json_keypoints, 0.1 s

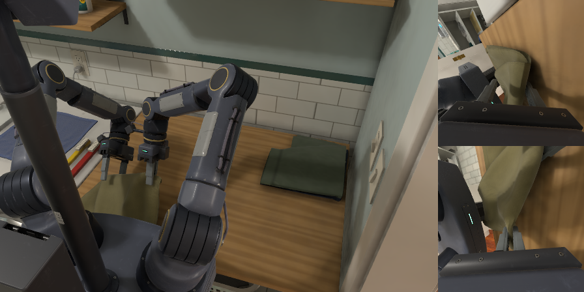R 337 49 115, -43 0 -90, 90 -1 -43, 8. L 362 213 48, -80 -16 -58, 59 -41 -70, 60. Base. Camera -374 -408 927, 73 24 -64, 31 -95 -1
{"right": {"points": [388.8, 49.0, 223.6, 324.2, 49.5, 121.5, 349.8, 49.4, 109.2]}, "left": {"points": [457.9, 232.0, 117.0, 385.3, 196.6, 19.7, 338.5, 229.1, 75.5]}, "base": [0.0, 0.0, 0.000]}

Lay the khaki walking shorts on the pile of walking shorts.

{"right": {"points": [389.0, 48.9, 223.9, 326.1, 49.7, 120.9, 348.1, 49.5, 110.4]}, "left": {"points": [457.6, 230.2, 114.1, 384.8, 195.0, 16.9, 338.1, 227.8, 72.7]}, "base": [-0.2, 0.2, 0.000]}
